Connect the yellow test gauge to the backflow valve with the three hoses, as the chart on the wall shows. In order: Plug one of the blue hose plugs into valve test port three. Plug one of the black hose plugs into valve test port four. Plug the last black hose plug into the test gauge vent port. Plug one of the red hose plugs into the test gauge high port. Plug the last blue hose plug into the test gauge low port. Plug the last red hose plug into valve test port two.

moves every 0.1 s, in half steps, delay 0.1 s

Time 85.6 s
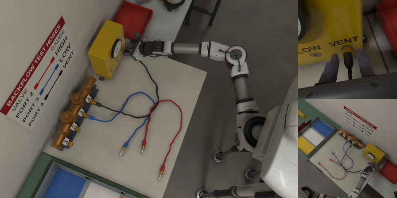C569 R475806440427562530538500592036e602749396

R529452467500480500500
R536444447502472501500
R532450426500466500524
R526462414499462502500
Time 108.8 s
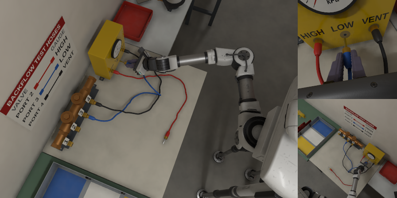C569 R477806420424557532539500592016e610756397

R492500506
R491500503
R488500505
R488500505
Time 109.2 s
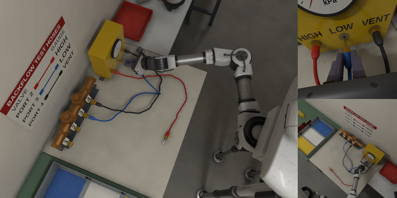C569 R475806421424557532539500592016e608756397

R488500505
hold
hold
hold
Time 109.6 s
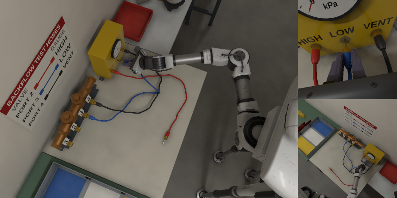C569 R473806422424557532539500592016e606756397

R494500504
R487500506
R483500507
R482500509
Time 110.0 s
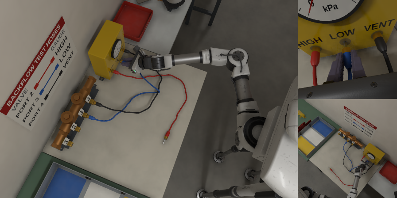C569 R472806422424557532539500592016e605756397

R480502510
R478502510
R475502511
R470502514
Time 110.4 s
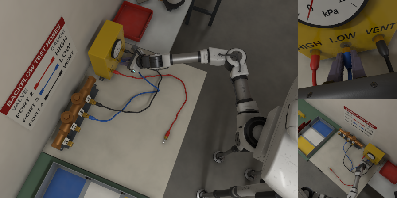C569 R470806423425558532539500592016e602756396

R467502517
R468502515501500503500
R475502513
R477502512
